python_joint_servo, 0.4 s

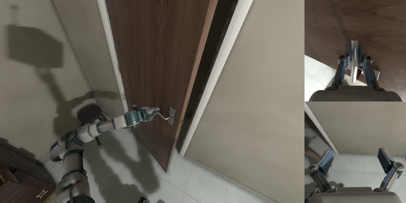R joints -31 67 88 139 -96 82 26, 360 -451 1133, 87 -1 -49, -1 -100 1, 96. L joints 76 60 -60 120 -135 57 133, 610 221 1019, 85 -26 -46, 42 -19 89, 16. Torso joints 268. Base. Head 24 43. Camera 132 34 1577, 67 30 -68, 41 -91 0
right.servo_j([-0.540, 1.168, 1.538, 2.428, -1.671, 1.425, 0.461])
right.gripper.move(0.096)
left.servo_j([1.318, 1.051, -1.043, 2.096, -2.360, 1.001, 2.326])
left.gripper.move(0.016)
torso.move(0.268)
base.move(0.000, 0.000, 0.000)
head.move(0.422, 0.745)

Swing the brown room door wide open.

right.servo_j([-0.541, 1.168, 1.538, 2.428, -1.672, 1.425, 0.461])
left.servo_j([1.217, 1.449, -0.995, 2.265, -2.040, 0.678, 2.051])
left.gripper.move(0.000)
